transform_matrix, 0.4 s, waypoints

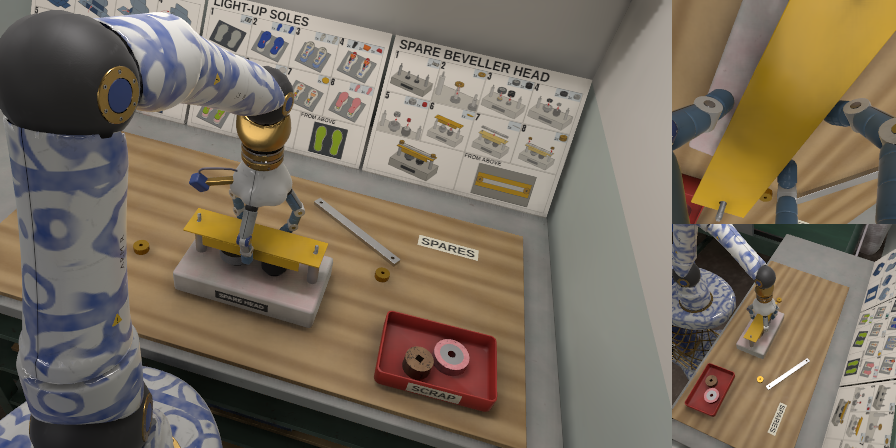R 439 -37 117, 0 0 -100, 100 0 0, 72, tips 0 -52 147, 33 23 145, -33 23 146. Base. Camera -146 -237 721, 73 10 -67, 25 -96 13
matrix: 0.003 1.000 -0.001 0.439 1.000 -0.003 0.001 -0.037 0.001 -0.001 -1.000 0.117; gripper: 0.072; thumb: 0.000 -0.052 0.147; index: 0.033 0.023 0.145; middle: -0.033 0.023 0.146
base: 0.000 0.000 0.000

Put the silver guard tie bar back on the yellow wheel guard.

matrix: 0.003 1.000 0.000 0.439 1.000 -0.003 0.001 -0.037 0.001 0.000 -1.000 0.121; gripper: 0.085; thumb: 0.000 -0.050 0.147; index: 0.044 0.026 0.146; middle: -0.044 0.026 0.147
